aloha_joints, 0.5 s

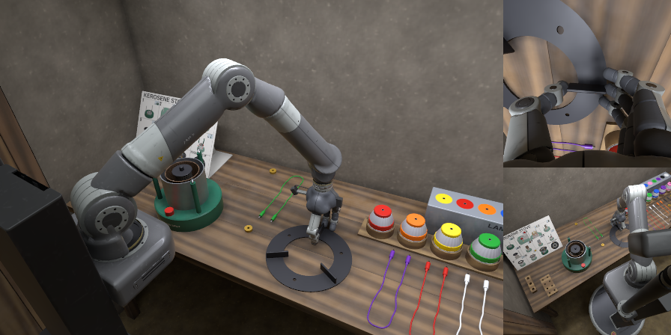R joints 22 56 -7 89 -5 44 -48, 582 -275 830, -6 -1 -100, 99 9 -6, 64, tips 0 -45 176, 30 36 178, 0 42 178, -30 36 178. Torso joints 834. Base. Camera -260 -678 1764, 64 50 -58, 57 -82 -8
[0.382, 0.979, -0.123, 1.550, -0.083, 0.773, -0.844, 0.42, 0.000, -0.045, 0.176, 0.030, 0.036, 0.178, 0.000, 0.042, 0.178, -0.030, 0.036, 0.178, 0.834, 0.000, 0.000, 0.000]

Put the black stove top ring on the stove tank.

[0.310, 0.766, -0.115, 1.688, -0.157, 0.861, -0.892, 0.33, 0.000, -0.019, 0.169, 0.030, 0.023, 0.175, 0.000, 0.026, 0.175, -0.030, 0.021, 0.175, 0.834, 0.000, 0.000, 0.000]
